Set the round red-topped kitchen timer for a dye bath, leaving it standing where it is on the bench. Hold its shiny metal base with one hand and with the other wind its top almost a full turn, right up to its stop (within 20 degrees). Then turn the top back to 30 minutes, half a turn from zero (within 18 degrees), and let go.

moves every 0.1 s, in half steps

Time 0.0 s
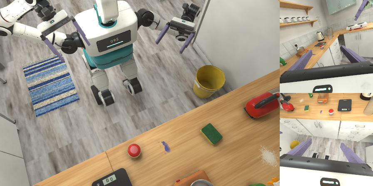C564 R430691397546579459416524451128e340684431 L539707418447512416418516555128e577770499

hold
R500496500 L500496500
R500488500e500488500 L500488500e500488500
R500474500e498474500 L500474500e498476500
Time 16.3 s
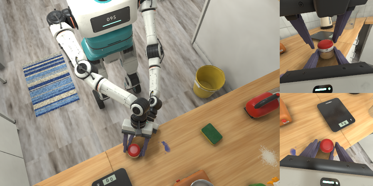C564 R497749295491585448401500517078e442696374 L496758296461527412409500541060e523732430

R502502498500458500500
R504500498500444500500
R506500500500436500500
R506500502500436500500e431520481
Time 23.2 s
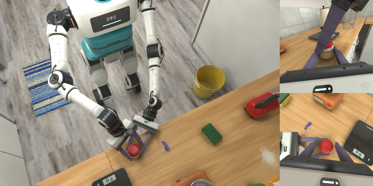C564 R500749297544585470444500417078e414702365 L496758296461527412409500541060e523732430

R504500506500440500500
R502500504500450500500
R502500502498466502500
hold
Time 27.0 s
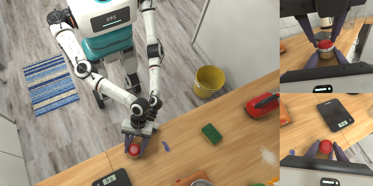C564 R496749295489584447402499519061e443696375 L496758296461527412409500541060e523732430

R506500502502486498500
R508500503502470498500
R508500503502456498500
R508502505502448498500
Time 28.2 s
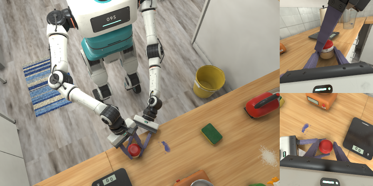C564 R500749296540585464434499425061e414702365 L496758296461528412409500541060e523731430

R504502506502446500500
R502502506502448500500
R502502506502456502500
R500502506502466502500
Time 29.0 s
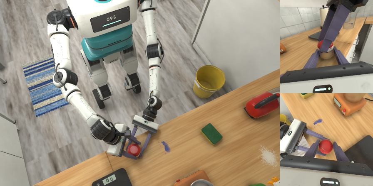C564 R500749297552585486476499403061e420699366 L496758296461528412409500541060e523731430

R498502502502500500517
hold
hold
hold
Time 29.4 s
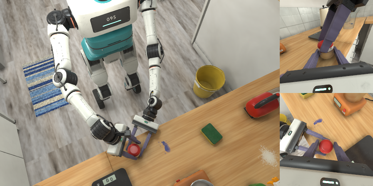C564 R500749298551585487476499403075e420699366 L496758296461528412409500541060e523731430

R500500500
hold
R500498498500508500500
R498500498500524500500
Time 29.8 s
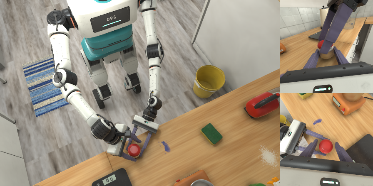C564 R500749297551585485471500404078e419699366 L496758296461527412409500541060e523731430

R498500496500540500500
R498500496500554500500
R496500494500560500500
R496500494500562500500e502508502
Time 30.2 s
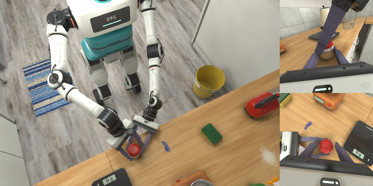C564 R499749296540585465435499424078e413702365 L496758296461527412409500541060e523731430

R496500496500562500500
R496500498500562498500
R494500496500564498500
R494500496500564500500
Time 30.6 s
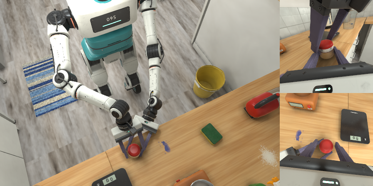C564 R498749296523585452410500457078e419702366 L496758296461528412409500541060e523732430

R494500498500562500500
R494500500500562500500
R494500502500556500500
R496498502500546500500
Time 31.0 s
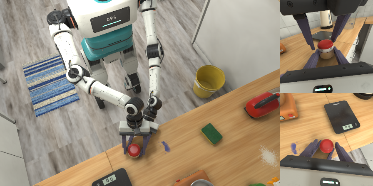C564 R497749295497585447400500506078e434698370 L496758296461527412409500541060e523732430

R496500502500532500500
hold
R498500500500502502500
hold
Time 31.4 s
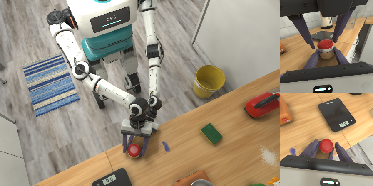C564 R497749295491585448401500516078e441696374 L496758296461528412409500541060e523732430

hold
hold
R500502500500500500460
R500502500500500500460
R500500500500500500460
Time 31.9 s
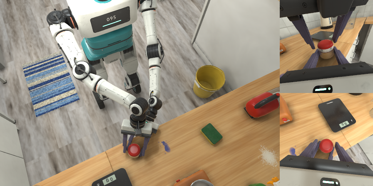C564 R497749295491585448401500516078e441696374 L496758296461527412409500541060e523732430

hold
R500500500500500500460
R502500500500500500490
R504500500500492500490
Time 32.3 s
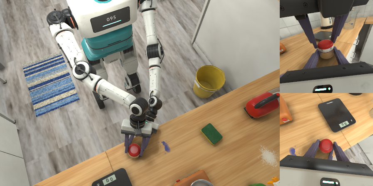C564 R497749295491585448401499516061e441696374 L496758296461527412409500541060e523732430

R504500498500478498490
R506500498500464498500
R506500500500454498500
R508500501500446500500
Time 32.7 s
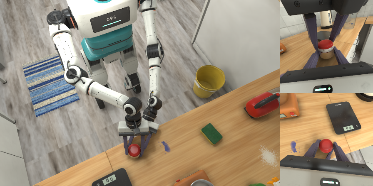C564 R497749295504585447400500491061e430699369 L496758296461528412409500541060e523731430

R508500501500444500500
R508500503500444500500
R508500503500446500500
R508500503502446498500
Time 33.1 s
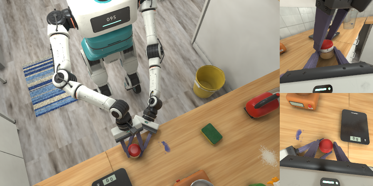C564 R499749296526585453413499451061e418702366 L496758296461528412409500541060e523731430

R506500502502444498500
R506500504500444500500
R506500504500446500500
R506500504500446500500
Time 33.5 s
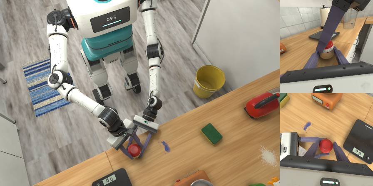C564 R499749296542585469441499419061e414702365 L496758296461528412409500541060e523731430

R506500506500446500500
R504500504500450500500
R504500504500460500500
R502500504500474500500
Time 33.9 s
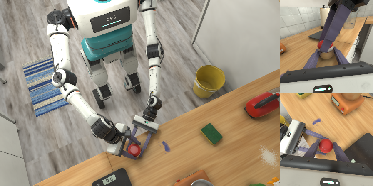C564 R500749297551585486474500403061e420699366 L496758296461528412409500540060e523731430

R502500502500488500500
hold
hold
R502500500502500498523 L498500502500500500525
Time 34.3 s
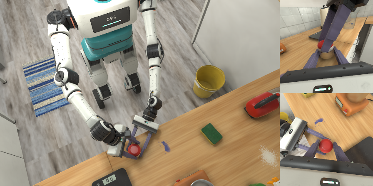C564 R500749298551585489480499402061e422698366 L496758296461528412409500541060e523731430

hold
hold
hold
hold
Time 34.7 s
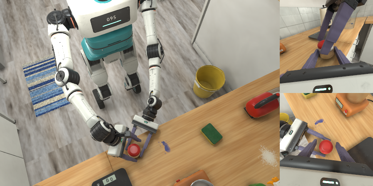C564 R501749298552585489480500402084e423698366 L496758296461528412409500541077e523732430

hold
R496500500 L502500502
R490488501 L507494513
R482472505 L512488525
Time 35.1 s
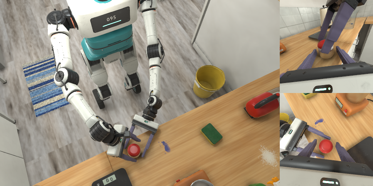C564 R500749298552585490480500402084e421698366 L496758297461528412409500541085e525733432

R474450506 L519480541
R465438508 L522474554e539544551
R461432507 L524470556
R461432509500500500500 L524466554
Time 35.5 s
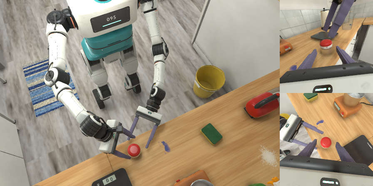C564 R492735299552585489480500402084e411695364 L501752308461528412408500540085e533742442

R463434509 L524464554
R465434508 L523462550
R472446506 L517468539
R478462504 L512476527
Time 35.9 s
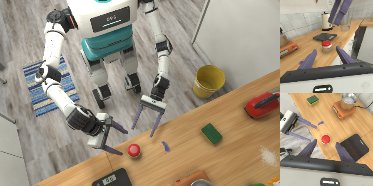C564 R485722301552585489479500402084e405689363 L506744319461528412408500540085e539746450

R490482503 L507488513
hold
L500500500
hold
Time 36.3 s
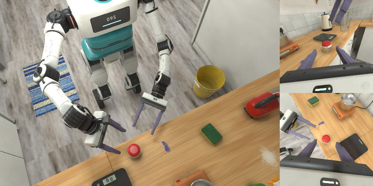C564 R484719301552585489480500402084e404688363 L507743320461528412409500540085e541746451

hold
hold
hold
hold
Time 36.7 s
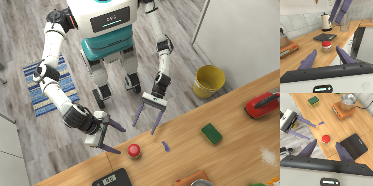C564 R484719301552585489480500402084e404688363 L507743320461528412409500541085e541746451

hold
hold
hold
hold
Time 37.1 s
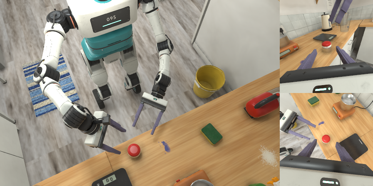C564 R484719301552585489480500402084e404688363 L507743320461528412409500541085e541746451

hold
hold
hold
hold
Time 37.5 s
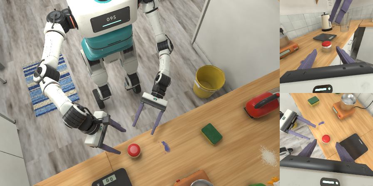C564 R484719301552585489480500402084e404688363 L507743320461528412409500541085e541746451

done
